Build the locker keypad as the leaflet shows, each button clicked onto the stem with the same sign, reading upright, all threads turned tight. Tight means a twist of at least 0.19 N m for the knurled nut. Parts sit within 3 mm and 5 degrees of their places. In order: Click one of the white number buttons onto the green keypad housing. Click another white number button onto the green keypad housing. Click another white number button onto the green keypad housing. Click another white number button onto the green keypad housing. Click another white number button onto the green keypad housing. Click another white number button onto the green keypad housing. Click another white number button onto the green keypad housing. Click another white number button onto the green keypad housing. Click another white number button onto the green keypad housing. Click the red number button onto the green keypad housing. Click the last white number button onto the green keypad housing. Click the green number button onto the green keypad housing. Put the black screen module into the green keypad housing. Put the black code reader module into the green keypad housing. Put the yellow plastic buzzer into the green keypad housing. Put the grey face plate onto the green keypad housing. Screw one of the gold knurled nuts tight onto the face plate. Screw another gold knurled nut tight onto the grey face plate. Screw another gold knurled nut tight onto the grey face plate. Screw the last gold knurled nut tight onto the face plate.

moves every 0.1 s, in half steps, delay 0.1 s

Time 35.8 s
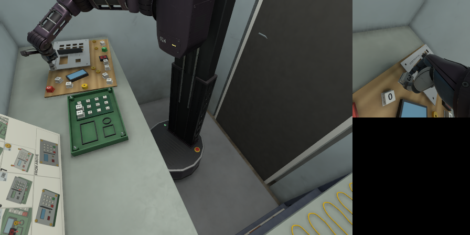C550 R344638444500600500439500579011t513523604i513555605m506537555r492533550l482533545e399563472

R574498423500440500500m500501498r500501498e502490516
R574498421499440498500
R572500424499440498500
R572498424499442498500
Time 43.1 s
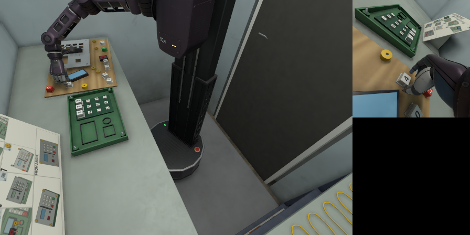C550 R364654429500600500525500403021t512516604i513563605m505537562r492534556l482533549e402573479

R504506499501500502500
hold
R502500499
hold
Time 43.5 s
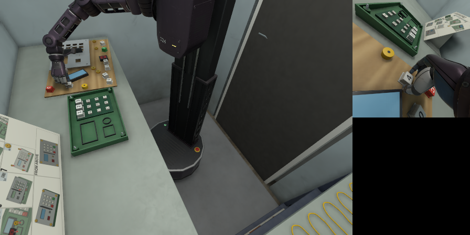C550 R364655429500600500525500403021t512516604i513563605m505537562r492534556l482533549e403574479

hold
Rt500505500i500495500l500499501
hold
Rt500505500i500495500
Rt500504500i500495500
Rt500504500i500495500
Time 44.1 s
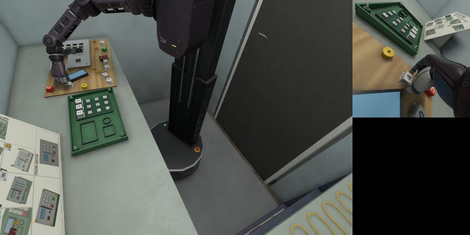C550 R364655429500600500525500403014t512521604i513558605m505537562r492534556l482533550e403574479

Ri500494500
Rt501503499i501496499
Rt501509498i501491497m500500498r500500498l501501498
Rt501515496i502486495m500500497
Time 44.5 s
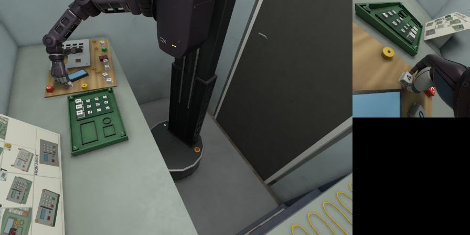C550 R364655429499600500525500403012t512521605i513556606m505537562r492534556l482532550e403574479

Rt501515496r500500497
R502482499t501516496i502486496m500500497l500500498
R502454499r500500498
R501426496500508500500m500500497r500500498l500500498
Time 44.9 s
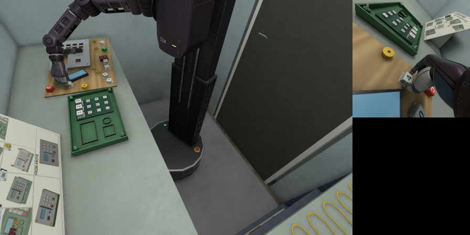C550 R364653429500600500525500403011t512523604i513555605m505537558r492534553l482533548e403572480

R501406489500522500500
R499418482500540500500i503485495m500500497r500500498l501501498
R495450474500554500500
R494484471500560500500m500500498r500500498l500500498
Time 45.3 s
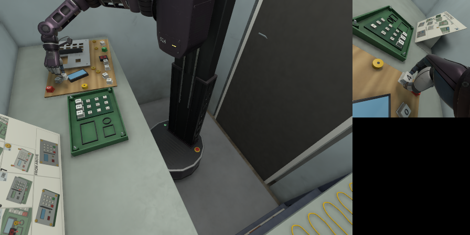C550 R363638427499600501508501400010t512523604i513555605m505537555r492534551l482534545e405565488

R493498469500564500500
R495500468500564500500m500501498r500501498l500500498
R496498470500564500500
R495498468500564500500
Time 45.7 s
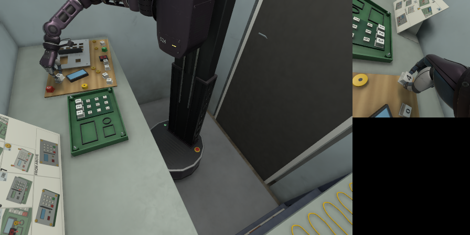C550 R361637421500600501467501406011t512523604i514555605m505537553r492534548l482534543e405564489

R495498468498564501500
R495498468498564501500t502515496r499501499l500501500
R491498469498566501500
R491498469498566501500
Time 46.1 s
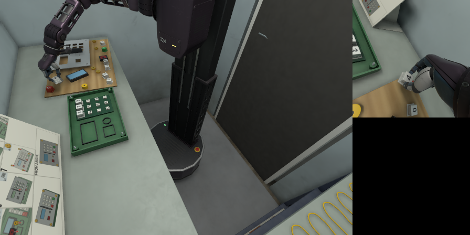C550 R360637416501600501435501424011t512523604i514555605m505538553r492535548l482534543e404563486

R491498469501564502500
R493498469501564502500
R493498469501564502500
R494500471500564500500
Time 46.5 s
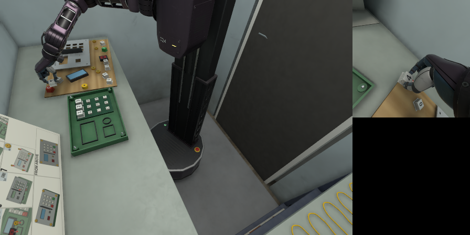C550 R358637410500600500407501463011t512523604i514555605m505538553r491535547l482535543e400566475

R494498471500564500500
R494498471500564500500t503515496r500501499e488502427
R496498470501564502500e491504424
R495498468501562502500e495500414
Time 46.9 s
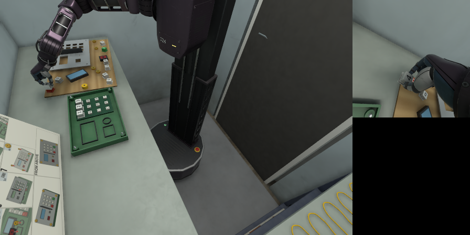C550 R357637404501600500400501506011t513523604i514555605m505538553r491536547l482535543e398567462

R496500470500562500500e499492413
R496500470500562500500e503480399
R494498471502564499500e511480397
R496494472502556499500e515484406
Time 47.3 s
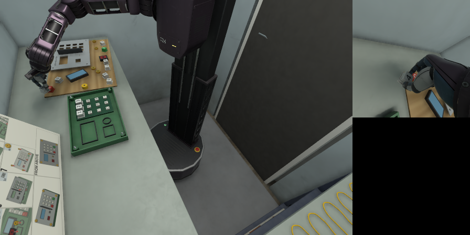C550 R355637398501600500411501546011t513523605i514555605m505538552r491536547l482535543e399564443

R498498480501544502500e515494427
R499496488501528502500e512496455
hold
hold
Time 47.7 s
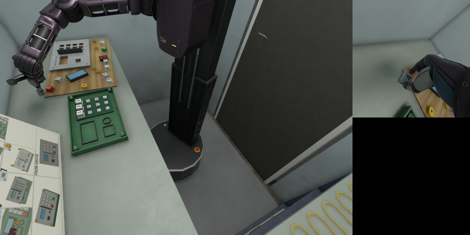C550 R354637395500600500427500568011t513523605i514555605m505538552r491536547l482535543e401563433

hold
hold
hold
B500505497
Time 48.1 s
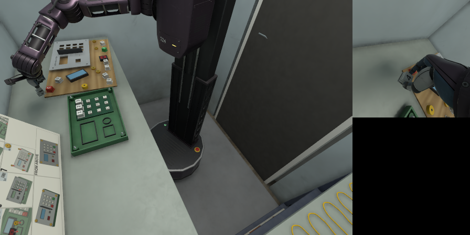C550 R354637395500600500427500568011t513523605i514555605m505538552r491536547l482535543e401563433

B500514492
R506498498 B501525486
B501534481
B502543476
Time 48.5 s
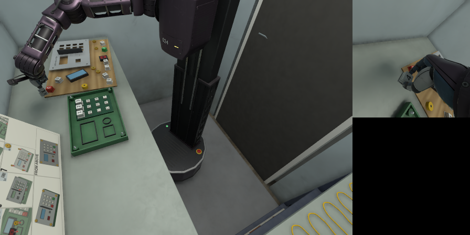C550 R358637395501600500429500570011t513523605i514555605m505538552r491536547l482535543e404563432

B502552471
B503559466
B503563464
B504569461
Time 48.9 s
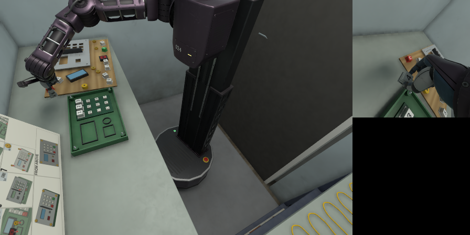C550 R372637393500600500436500577011t513523605i514555605m505538552r491536547l482535543e423564424

B504572460
B505573459
B504572459
B504570460
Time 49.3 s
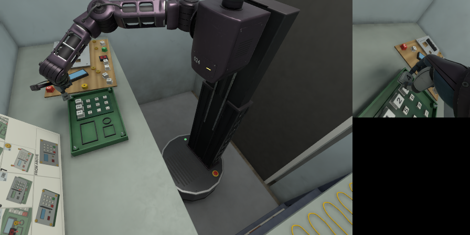C550 R388637388500600500446500584011t513523605i514555605m505538552r491536547l482535543e442564414

B504566462
B504562465
B503557468
Rt502515495i501486496 B502549473
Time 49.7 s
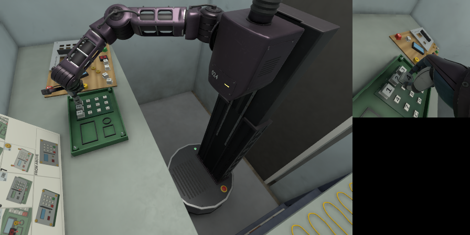C550 R401637383500600500454500589011t513523605i514555605m505538552r491536547l482535543e458564404

B501540477
B501531482
B501521488
B500510494
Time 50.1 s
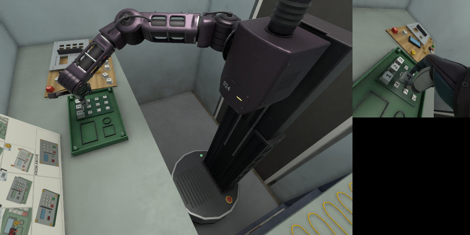C550 R408637380500600500459500591011t514524604i513556606m505538552r491536547l482535543e465564398

hold
hold
Rt500514496
hold
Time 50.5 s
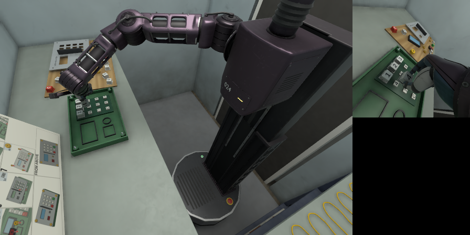C550 R408637381500600500460500591011t514524604i512556606m505538552r491536547l482535543e466564397

hold
hold
hold
R502520499
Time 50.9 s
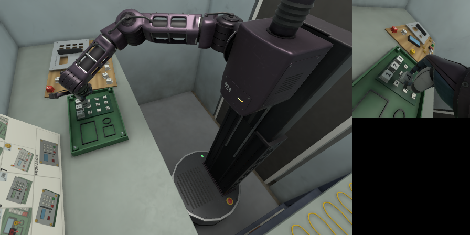C550 R408637380500600500459500591011t514523604i513556606m505538552r491536547l482535543e466564397

R502540499
R501552498
R501546498
R502532499
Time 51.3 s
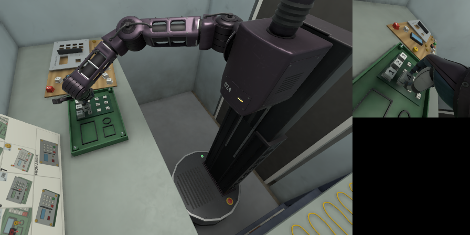C550 R408645380501600500460500591011t514523604i513556606m505538552r491536547l482535543e466568395

R504518499t499514496i502484495
hold
hold
R502498499
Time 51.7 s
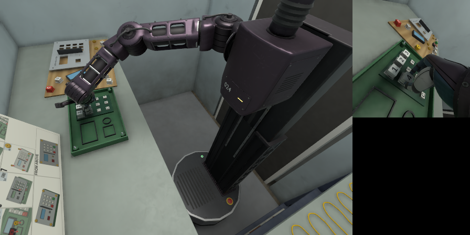C550 R408648380500600500460500591011t512523604i512556605m505538552r491536547l482535543e467571393

hold
hold
hold
R502500501503500497500
R502502501505500495500
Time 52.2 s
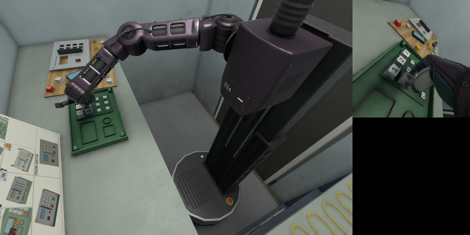C550 R408648380501600500459500591011t511523604i512556605m505538552r491536547l482535543e467572393

R502506499503500495500
R501508498
R502510499
R502510499
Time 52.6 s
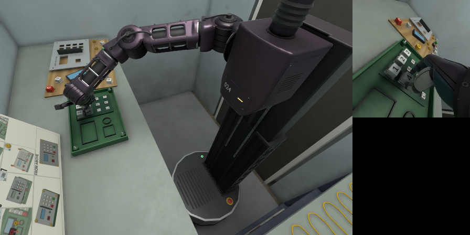C550 R408650380503600502460500591011t512523604i512556605m505538552r491536547l482535543e467574391

R502512499
R502512499
R504512499
R504512499
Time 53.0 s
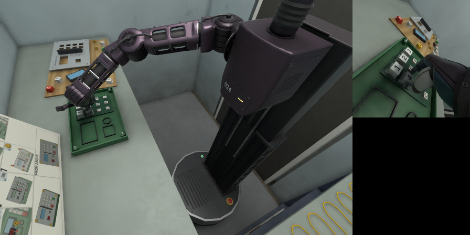C550 R408652381503600502460500591011t511523604i512556605m505538552r491536547l482535543e467575390

Rt503514496
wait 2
R502504499t501507498i501492498
R502500499501500502500t499500500i500500501
R502498499t500498500i500502500
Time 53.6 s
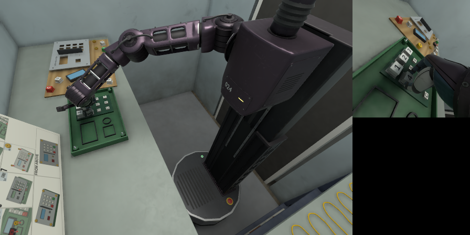C550 R408652381503600502459500591011t511523604i512555605m505538552r491536547l482535543e467575390

R504492499t500497500i500504500
R504466501
R504438507e493450529
R505422542499504502500t501499500m500499504r500500501l500500502
